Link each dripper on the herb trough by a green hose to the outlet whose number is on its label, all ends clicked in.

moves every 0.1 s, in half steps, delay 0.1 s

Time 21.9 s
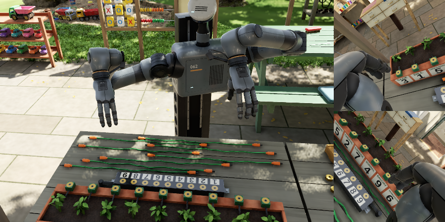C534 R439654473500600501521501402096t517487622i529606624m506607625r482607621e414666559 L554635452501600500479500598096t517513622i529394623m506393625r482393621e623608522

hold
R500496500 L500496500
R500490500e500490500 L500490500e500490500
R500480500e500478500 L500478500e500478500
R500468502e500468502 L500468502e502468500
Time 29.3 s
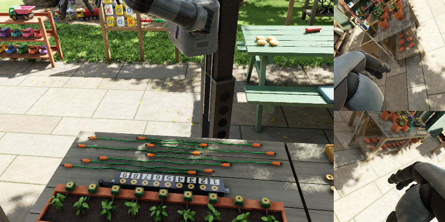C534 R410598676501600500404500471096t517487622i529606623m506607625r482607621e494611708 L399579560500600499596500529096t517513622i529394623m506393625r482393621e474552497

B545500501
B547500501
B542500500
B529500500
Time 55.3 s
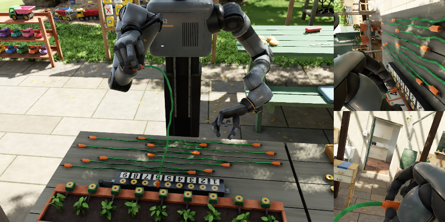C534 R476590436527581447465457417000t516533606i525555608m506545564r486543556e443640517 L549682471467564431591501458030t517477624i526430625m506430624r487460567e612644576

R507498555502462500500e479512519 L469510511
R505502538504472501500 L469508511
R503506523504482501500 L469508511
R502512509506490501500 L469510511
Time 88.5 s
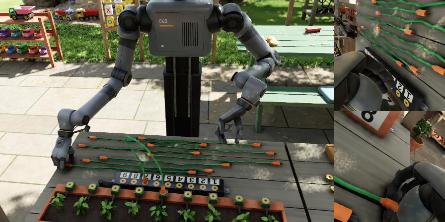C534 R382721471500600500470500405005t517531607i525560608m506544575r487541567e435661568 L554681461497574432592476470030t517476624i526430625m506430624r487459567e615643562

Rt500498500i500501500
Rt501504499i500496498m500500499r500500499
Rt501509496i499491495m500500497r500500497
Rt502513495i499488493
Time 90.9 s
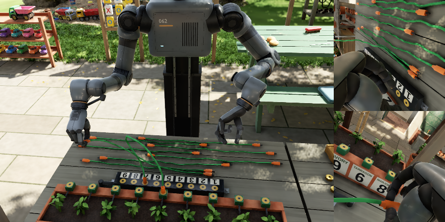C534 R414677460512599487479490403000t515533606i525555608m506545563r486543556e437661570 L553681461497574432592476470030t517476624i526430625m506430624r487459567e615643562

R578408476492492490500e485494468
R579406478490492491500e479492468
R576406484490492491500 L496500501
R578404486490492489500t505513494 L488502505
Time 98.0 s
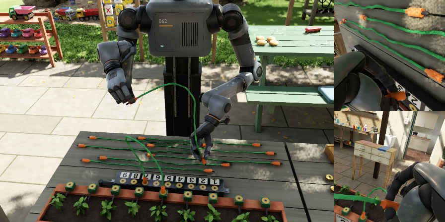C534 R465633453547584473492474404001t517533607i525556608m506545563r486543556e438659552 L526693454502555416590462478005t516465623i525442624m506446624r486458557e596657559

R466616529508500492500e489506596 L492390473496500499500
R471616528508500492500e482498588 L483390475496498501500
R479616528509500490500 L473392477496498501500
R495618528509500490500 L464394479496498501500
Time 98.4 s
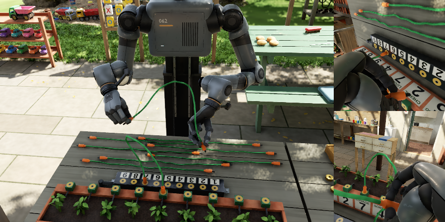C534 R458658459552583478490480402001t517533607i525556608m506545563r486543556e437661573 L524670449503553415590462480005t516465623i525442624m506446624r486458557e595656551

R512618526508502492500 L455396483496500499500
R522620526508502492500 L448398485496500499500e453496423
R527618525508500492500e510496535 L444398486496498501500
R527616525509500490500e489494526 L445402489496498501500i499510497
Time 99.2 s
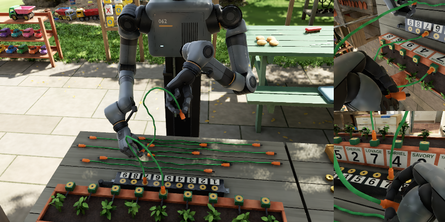C534 R466706470563576487487494401001t517533607i525556608m506545563r486543556e440660589 L504631443504548412590461483005t516465623i524442625m506447624r486458557e577651520

R503552503506500493500 Lt503477491i499513495m500510495
R500536500505500495500t503507497i499493497 Lt503482494i499510497m500507497
R498522500503500497500t499500500i500499500
R498510500502500499500t500499500i500501500 Li499511496m500508496
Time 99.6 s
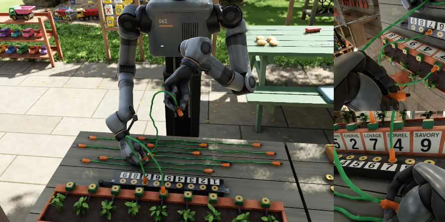C534 R467716471567574491487500401001t517533607i525556609m506545563r486543556e440660586 L503628442504548412590461483005t516466623i524442625m506447624r486458557e575650517

R500504500t500499499i500502499 Lt503481494
R496498501t500499499i500502499
R487490503t500498500i500502500
R470478505t500492500i501510500m500499504r500499504
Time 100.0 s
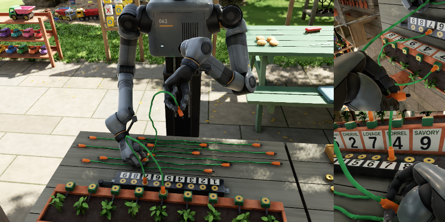C534 R467717471567574491487500401005t517530607i525558608m506545563r486543556e439660585 L503628442504547412590461483005t516466624i524443625m506447624r486458557e576650517

R455464507t500490501i501513501m500498507r500498506
R445452513t501493500m500498507r500498507
R441444523m500500506r500499505
R448434537i500501500m500501505r500500504
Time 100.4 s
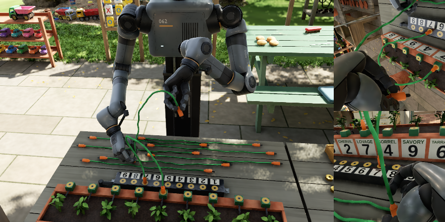C534 R457709473567574491487500401019t517521607i526571609m506543570r487540563e434659588 L503628442504548412590461483005t516466624i524443625m506447624r486458557e576650517

R460424554
R472422565r500500502
R479426569
R486438558
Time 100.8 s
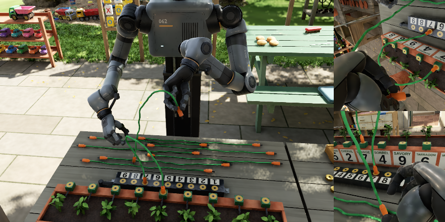C534 R448693484567574491486500401020t517521607i526571609m506544574r487540566e428653600 L503628442504547412590461483005t516466624i524443625m506447624r486458557e576650517

R490456541
R495476521
R498492508
hold
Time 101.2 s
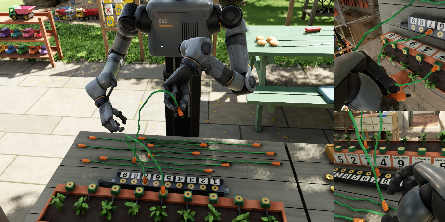C534 R446685492567574491486500401020t517521607i526571609m506544575r487540567e427647609 L503628443504547412590461483005t516466624i524443625m506447624r486458557e576650517

R500500500
Re506502499
hold
hold
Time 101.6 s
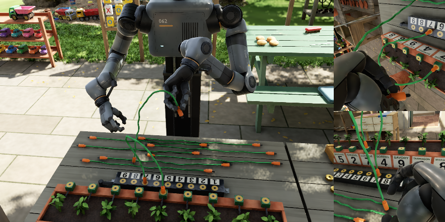C534 R446685492567573491487500401020t517521607i526571609m506544575r487540567e427647609 L503628443504547412590461483005t516466624i524443625m506447624r486458557e576650517

hold
hold
Rt500500501i500501501
Rt500497506i500506508m500500508
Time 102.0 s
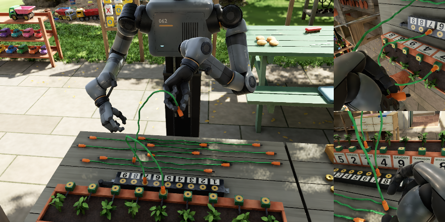C534 R446685492567573491487500401020t517521607i526571609m506544575r487540567e428647609 L503628442504548412590461483005t516466624i524443625m506447624r486458557e576650517

Rt499486514i501518515m500507528
Rt499473514i502529513m500533545
Rt500472508i502524506m500557539
Ri501512500m500548521
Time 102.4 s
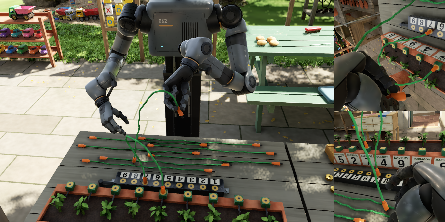C534 R446685492567573491487500401061t516502623i528597625m506561614r487540567e428647609 L503628442504548412590461483005t516466624i524443625m506447624r486458557e576650517

Ri501505498m500530503
Rt500496499i500503499m500514499
hold
hold
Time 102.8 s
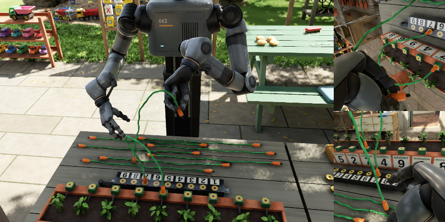C534 R446685492567573491487500401096t517488622i529606623m506604624r487540567e428647609 L503628442504547412590461483005t516466624i524443625m506447624r486458557e576650517

R504500499488484514500t500509501i499493501m500496500
R509500498477466527500t500515502i499487502m500489501
R511500497471456534500t500517501i499486500m500487500
R511500497470454538500t500514500i499488500m500488500
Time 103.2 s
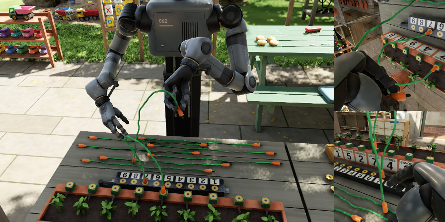C534 R447685492559581493503489401082t517498623i528596625m506599625r487540567e424646609 L503628443504547412590461483005t516466624i524443625m506447624r486458557e576650517

R511500497470454540500t500512500i499490500m500488500
R513500499468452537500t500513500i499488500m500488500
R514502501468452537500t500514500i499488500m500488500
R512502501468452539500t500511500i499489500m500488500
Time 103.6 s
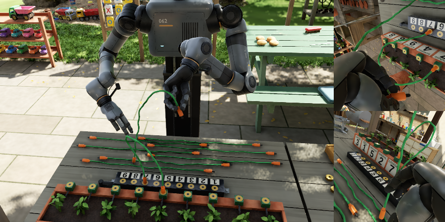C534 R449686491537592489542473413051t517515624i527581625m506583625r487540567e416643605 L503628442504547412590461483005t516466624i524443625m506447624r486458557e576650517

R513502499470452540500t500502500i500495500m500488500e471486483
R512504501470452540500t500501500i499495500m500495500e473486483
R512504501468452539500t500502500i500496500m500496500
R512504501468452537500i500497500
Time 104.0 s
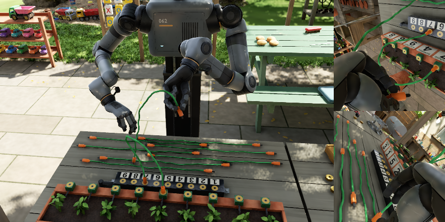C534 R450687491515596476577473442034t517521624i526572625m506572625r487540567e409639602 L503628442504548412590461483005t516466624i524443625m506447624r486458557e576650517

R510504500470452538500t501511498i500494499m500494499r500500498
R510504502470452540500t500502500i500498500m500499500r500499500 L500498500
R510506502468452539500t500499500i500501500r500500501
R512506503468454537500r500500501
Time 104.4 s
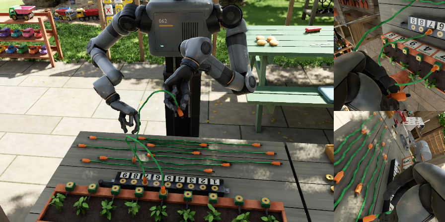C534 R452687491500590456597489478024t517527623i525568624m506568624r487540566e403634598 L503628442504547412590461483005t516466624i524443625m506447624r486458557e576649517

R513506499471458534500m500501500
R514504493476462531500e486494482
R515504487482472524500e495506478
R521502481488482514500e502516476
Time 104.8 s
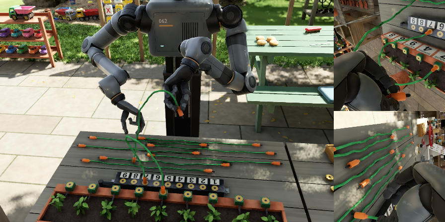C534 R455688489495578438599512508029t517524623i526570625m506570624r487540567e399631595 L503628443504547412590461483005t516466624i524443625m506447624r486458557e576649517

R525500475494492507500
R525500475
R517500482500500500500
R511500488
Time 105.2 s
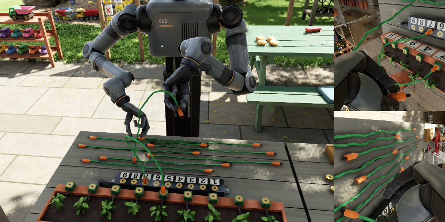C534 R460689484495575434598517513029t517524623i526570625m506570624r487540567e400636589 L503628442504548412590461483005t516466624i524443625m506447624r486458557e575650517

R505500495
hold
R500500500
hold
R500504498
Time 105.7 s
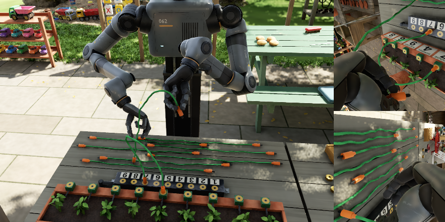C534 R460689483496575434598517513029t517524623i526570625m506570624r487540567e401637587 L503628442504547412590461483005t516466624i524443625m506447624r486458557e576650517

R493524494502500500500
R486548488
R483562484502500500500
R484566482504500501500
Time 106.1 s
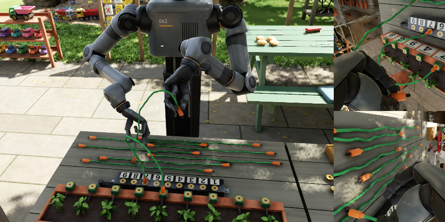C534 R459696481495576435598517513029t517524623i526570625m506570624r487540567e401638586 L503628443504547412590461483005t516466624i524443625m506447624r486458557e576650517

R486558480e514518479
R491544479
R496528484
R499516487
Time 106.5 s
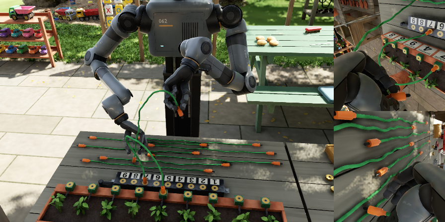C534 R456707477495577436598517514029t517524623i526570625m506570624r487540567e403641581 L503628442504548412590461483005t516466624i524443625m506447624r486458557e576649517

R499508494
hold
hold
hold
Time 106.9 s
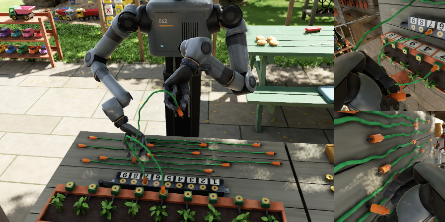C534 R456709476495577436598517514029t517524623i526570625m506570624r487540567e404642580 L503628442504548412590461483005t516466624i524443625m506447624r486458557e576649517

R499506494
R501512488501500502500t500502500i500497500m500497500
R501512488t500504500i500495500m500495500
R500508490t500504500
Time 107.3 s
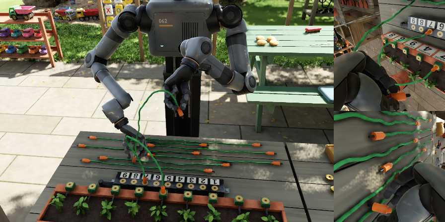C534 R456710474494577437597518514027t517525623i526569625m506568624r487540567e404643578 L503628442504547412590461483005t516466624i524443625m506447624r486458557e576649517

Rt500504500i500495500m500495500
R500500500t500503500i500495500m500495500
Rt500503500i500495500m500495500
Rt500503500i499495500m500495500
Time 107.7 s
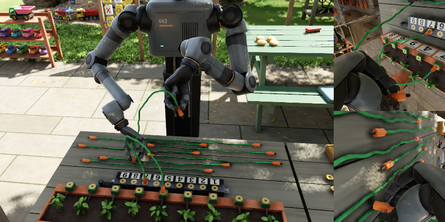C534 R456711474494577437597518514016t517529623i525563625m506562625r487540567e405643577 L503628442504547412590461483005t516466624i524443625m506447624r486458557e576649517

Rt500503500i500495500m500495500
Rt500504500i499495500m500495500
Rt500501500i500499500m500495500
Rt500499500m500495500
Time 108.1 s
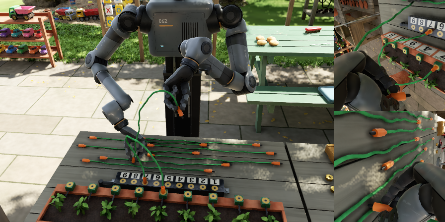C534 R456711474494577437597518514009t517532624i524558625m506556625r487540567e405643577 L503628442504548412590461483005t516466624i524443625m506447624r486458557e576649517

Rt500506499i500495499m500498499
Rt501516495i499491497m500495497r500500497
Rt502517495i499491497
Rt502518494i499489496m500492496r500500497
